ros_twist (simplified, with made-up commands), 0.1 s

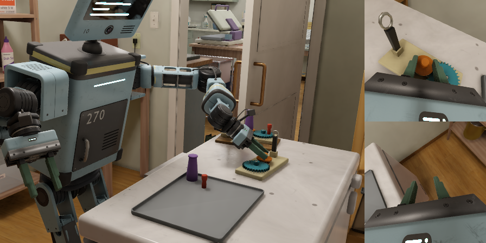R 405 -568 172, 61 -20 -77, -36 -93 -4, 43. L 633 234 55, 79 20 -58, 25 -97 0, 38. Base. Camera 1053 -1139 563, -47 84 -27, 87 49 4

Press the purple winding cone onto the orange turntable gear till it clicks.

right_twist: {linear: {x: 0.000, y: 0.000, z: 0.000}, angular: {x: 0.00, y: 0.00, z: 0.00}}
right_gripper: {position: 0.043}
left_twist: {linear: {x: -0.020, y: -0.009, z: 0.028}, angular: {x: 0.00, y: 0.00, z: 0.00}}
left_gripper: {position: 0.038}
cmd_vel: {linear: {x: 0.000, y: 0.000}, angular: {z: 0.00}}
